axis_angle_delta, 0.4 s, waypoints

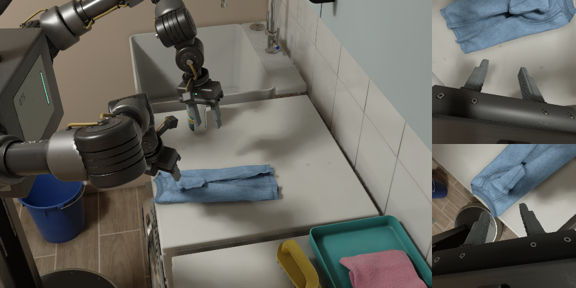R 441 -47 118, 17 40 -90, 91 -41 -1, 53. L 544 112 163, 18 -2 -98, -89 42 -17, 53. Base. Camera 613 -1078 995, -3 80 -61, 100 2 -3

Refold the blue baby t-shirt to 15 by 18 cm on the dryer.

right position: -0.5 0.0 0.0; rotation: 0.07 -0.13 0.99 18.0
left position: -7.3 -0.7 -1.3; rotation: -0.37 0.27 0.89 20.0
base: 0.0 0.0 0.0
